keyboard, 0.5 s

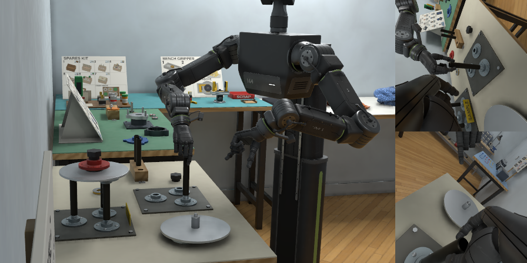R -25 495 1801, 0 100 -1, 21 -1 -98, 14, tips 14 22 105, 15 58 105, 5 38 58, -8 35 52, -18 34 47. L 131 448 1637, -46 82 -35, 60 0 -80, 61, tips 13 11 103, 13 -89 104, 5 -37 63, -8 -34 56, -18 -33 50. Base. Camera 649, 0 21 98, 100 -2 0

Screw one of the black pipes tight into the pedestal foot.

R> x14 thumb 0 14 -1 index 2 -14 -2
